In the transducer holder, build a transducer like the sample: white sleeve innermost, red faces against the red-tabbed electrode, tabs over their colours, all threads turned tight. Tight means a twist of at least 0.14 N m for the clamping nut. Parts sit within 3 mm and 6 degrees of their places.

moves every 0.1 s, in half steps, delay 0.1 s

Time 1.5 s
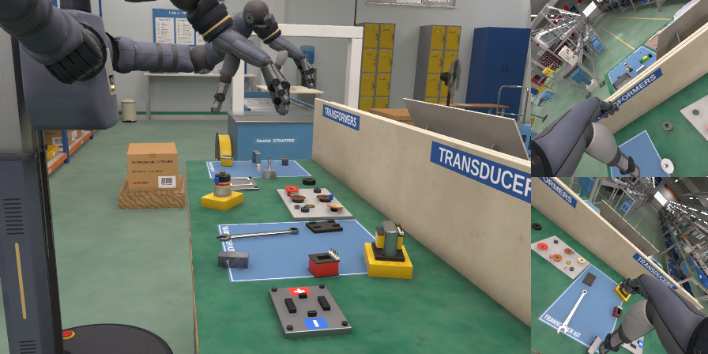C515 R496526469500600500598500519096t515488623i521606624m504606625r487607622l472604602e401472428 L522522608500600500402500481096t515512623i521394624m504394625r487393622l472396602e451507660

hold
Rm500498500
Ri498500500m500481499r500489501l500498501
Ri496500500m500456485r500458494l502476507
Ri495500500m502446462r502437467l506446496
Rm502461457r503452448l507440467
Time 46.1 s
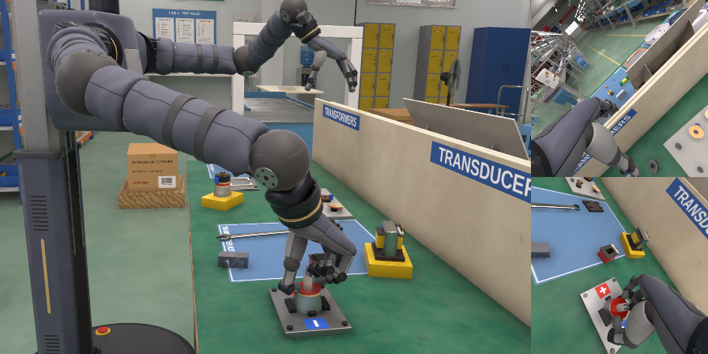C515 R520585408488599493577514563021t517523607i517572608m507545563r490542556l478542551e441515426 L547522578500600500400500502096t515512623i521394624m504394625r487393622l472396602e488507644

Rt499495500i499504500m500500502r500499502l500499501
Rm500500505r500497503l500500503
Rm500499509r500499506l500499504
Rt500499500m500500507r500499504
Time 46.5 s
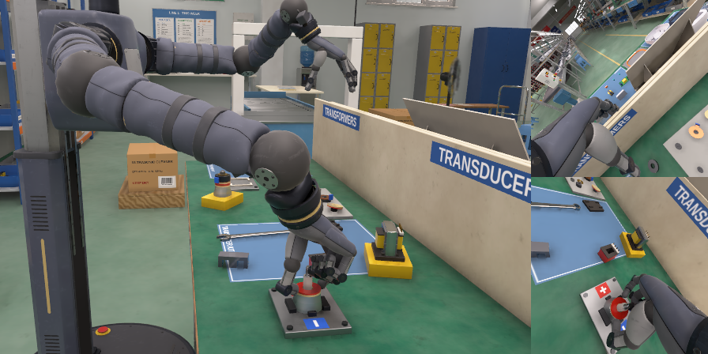C515 R520585408488599493577514563028t516518607i516577608m507545567r490540559l478541553e441515426 L547522578500600500400500502096t515512623i521394624m504394625r487393622l472396602e488507644

Rm500500503r500500503l501498504
R498492501m500500503r500500502
R498476501m500500503r500500502l501499503
R500456509500498500500m500499503r500500502
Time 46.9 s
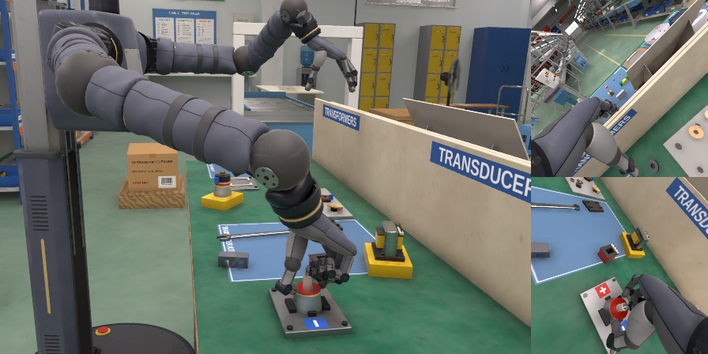C515 R520584408488599493577514563028t516517607i516577608m507544573r490540563l478539558e440514426 L547522578500600500400500502096t515512623i521394624m504394625r487393622l472396602e488507644

R500436527502496499500r500500502l500500502
R503442559502494499500r500500502l500500501
R505472597501492497500m500500499
R506498621501490497500
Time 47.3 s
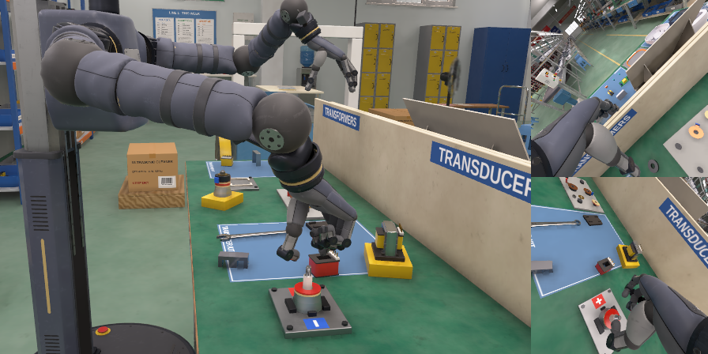C515 R520573417489599493574513566028t516517607i516577608m507543575r490540566l479539560e435510423 L547522578500600500400500502096t515512623i521394624m504394625r487393622l472396602e488507644

R506508625504488498500e492494497
R506512625504488498500e505496502
R506512625503488496500e513502504
R504512626504488495500e522506507
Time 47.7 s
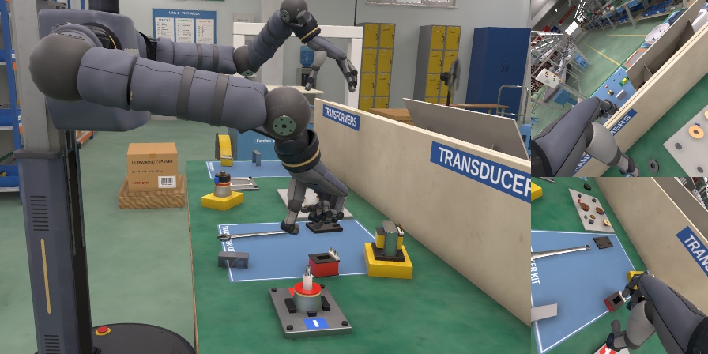C515 R522575445492599493569511572028t516517607i516577608m507544574r490540566l479539560e435509423 L547522578500600500400500502096t515512623i521394624m504394625r487393622l472396602e488507644

R504512626504490495500
R506512625503490496500
R506512625504488498500
R506512625504488498500
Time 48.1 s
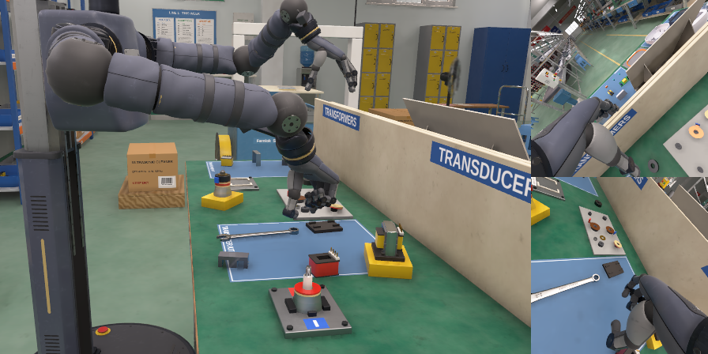C515 R523577473495600495562507578028t516517607i516577608m507544574r490540566l479539560e443512426 L547522578500600500400500502096t515512623i521394624m504394625r487393622l472396602e488507644

R506510625503488496500e556510530
R505510623503488496500e558506533
R505510623504488498500e565512543
R505512623504488498500e566514549
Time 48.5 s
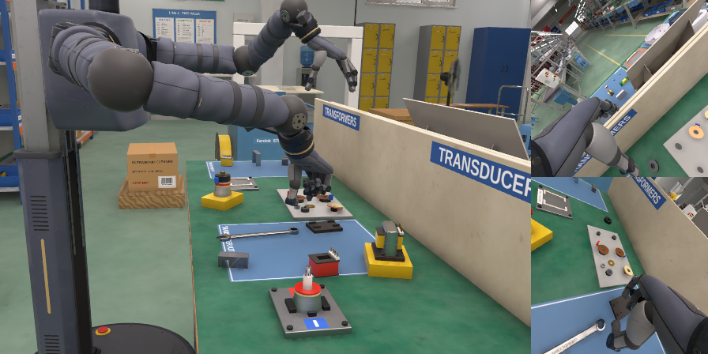C515 R524580501497600497555505583028t516517607i516577608m507544574r490540566l479539560e456514434 L547522578500600500400500502096t515512623i521394624m504394625r487393622l472396602e488507644

R506512625503490496500e563514553
R506510621503490496500e561516558
R506510612504490498500e555516559
R504508590504492498500e545510553
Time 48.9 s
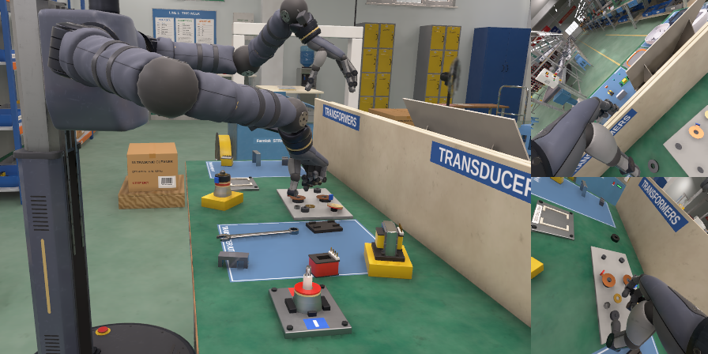C515 R526582528499600498548502588028t516517607i516577608m507544574r490540566l479539560e470517448 L547522578500600500400500502096t515512623i521394624m504394625r487393622l472396602e488507644

R501506560503494496500
R502502530
R501500511
hold
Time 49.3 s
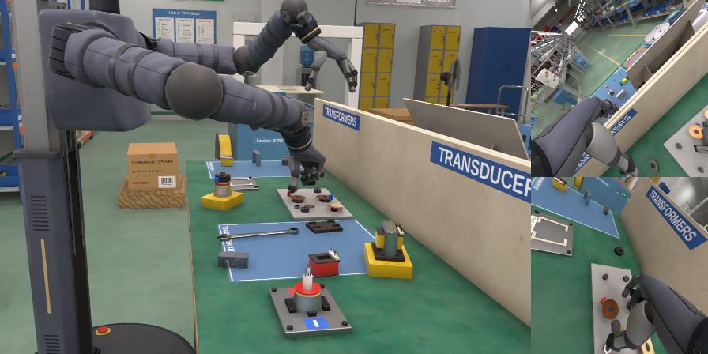C515 R526584540500600500545500590028t516517607i516577608m507544574r490540566l479539560e474518453 L547522578500600500400500502096t515512623i521394624m504394625r487393622l472396602e488507644

hold
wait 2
R498506501
R498514501
R496524502
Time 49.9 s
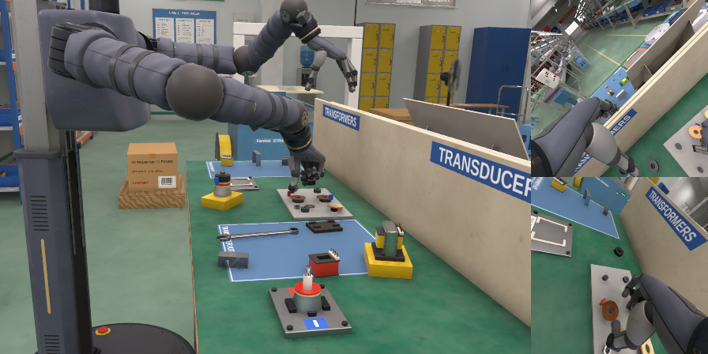C515 R526585540500600500545500589028t516517607i516577608m507544574r490540566l479539560e474519453 L547522578500600500400500502096t515512623i521394624m504394625r487393622l472396602e488507644

R496528502501498502500
R498524501
R500516500500500500500
R500508500
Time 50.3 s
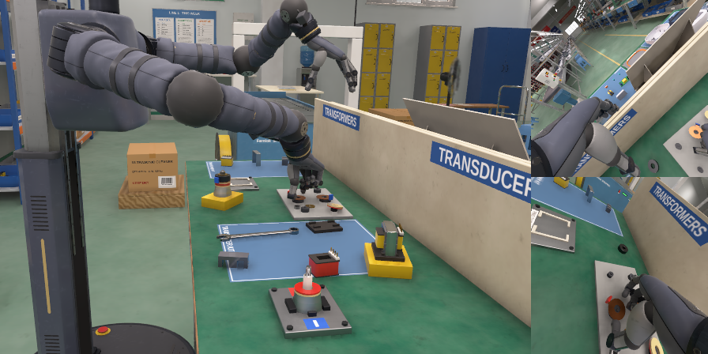C515 R526590540499600500544500590028t516517607i516577608m507544574r490540566l479539560e474522454 L547522578500600500400500502096t515512623i521394624m504394625r487393622l472396602e488507644

hold
hold
Rt500505500i500496500
Rt501506500i501495500
Ri501495500
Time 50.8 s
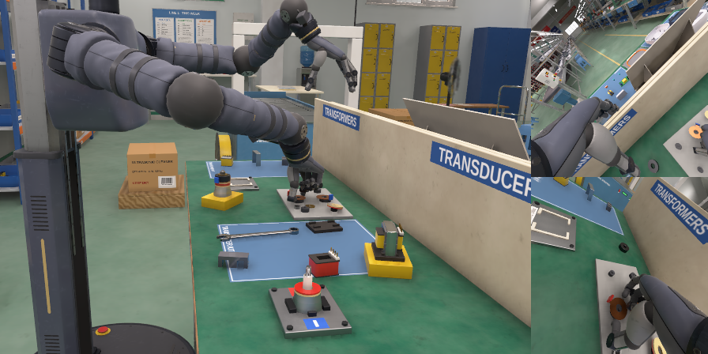C515 R526591540500600500544500590024t516520607i516575608m507544574r490540566l479539560e474522454 L547522578500600500400500502096t515512623i521394624m504394625r487393622l472396602e488507644

Ri500495500
Rt500499500i500498500
Rt499498499
Rt499501499i500497499m500500497r500500498l500500498
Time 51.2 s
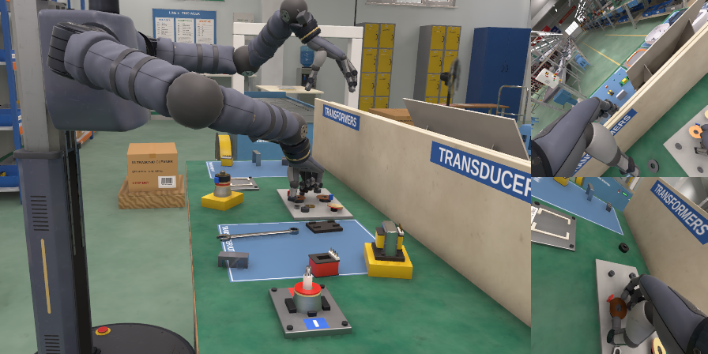C515 R526590540500600500544500590021t517522607i517571608m507544574r490540566l479539560e474522454 L547522578500600500400500502096t515512623i521394624m504394625r487393622l472396602e488507644

R500494500t500504499i501495499r500500497l501500497
R500486500i501495499m500500497r500500497
R500476496m500500497r500500497l501501497
R500470487500502500500t501505498i501495498m500500497r500500497
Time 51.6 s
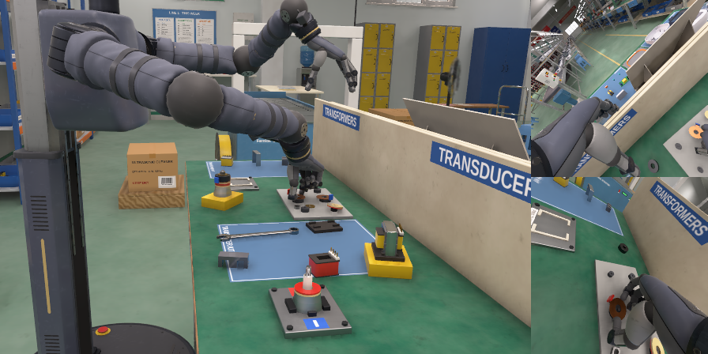C515 R526588540500600500544500590019t517522607i517569608m507544571r490540563l479539557e474521453 L547522578500600500400500502096t515512623i521394624m504394625r487393622l472396602e488507644

R497468454501508502500m500500497r500500497l500500498
R496470417502514504500t500505498i501494497m500500497r500501497l500500498e457476443
R496478392502518504500e444474434
R494484384502520504500m500500497r500501498l500501498
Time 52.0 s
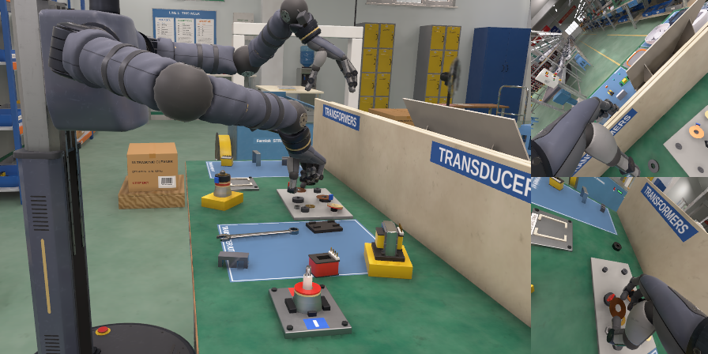C515 R525582527499600501551500586019t517523606i517570608m507544567r490540559l479540554e465516442 L547522578500600500400500502096t515512623i521394624m504394625r487393622l472396602e488507644

R493488382502520504500
R495490381502518504500
R495490381504518503500i501493498m500501499r500501499l500501499
R495488381504520503500
